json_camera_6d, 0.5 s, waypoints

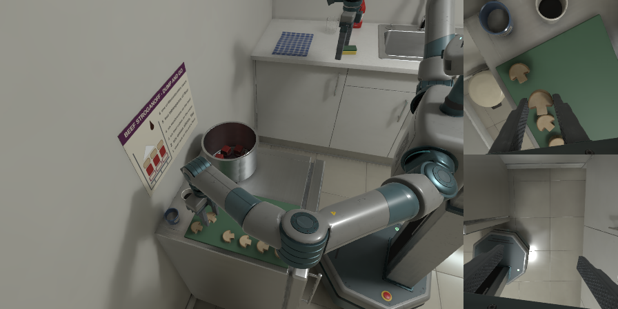R 486 -461 1195, 9 68 73, 48 -67 57, 128. L -75 223 971, 8 68 73, 60 -62 50, 43. Base. Camera 939, -9 -68 -73
{"right": {"position": [0.486, -0.461, 1.195], "rotation": [-0.875, -0.297, 0.383, 0.477, -0.669, 0.570], "gripper": 0.128}, "left": {"position": [-0.075, 0.223, 0.971], "rotation": [-0.792, -0.400, 0.461, 0.604, -0.616, 0.505], "gripper": 0.043}, "base": [0.000, 0.000, 0.000]}

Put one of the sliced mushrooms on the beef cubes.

{"right": {"position": [0.486, -0.462, 1.196], "rotation": [-0.875, -0.297, 0.383, 0.477, -0.668, 0.571], "gripper": 0.128}, "left": {"position": [-0.072, 0.038, 1.005], "rotation": [-0.792, -0.393, 0.467, 0.604, -0.616, 0.506], "gripper": 0.042}, "base": [0.000, 0.000, 0.000]}
